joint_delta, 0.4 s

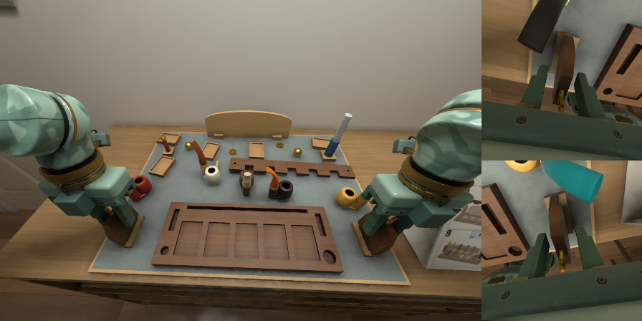R joints 123 67 -102 137 -111 110 -146, 362 -260 79, -14 0 -99, 0 -100 0, 36. L joints 136 64 -117 137 138 -101 100, 364 251 78, -14 0 -99, 0 -100 0, 36. Torso joints 181. Base. Camera 220 3 411, 68 2 -73, 3 -100 0

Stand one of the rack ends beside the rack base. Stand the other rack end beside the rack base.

R490501496501492489506500 L488501498501482508498500 B500500500
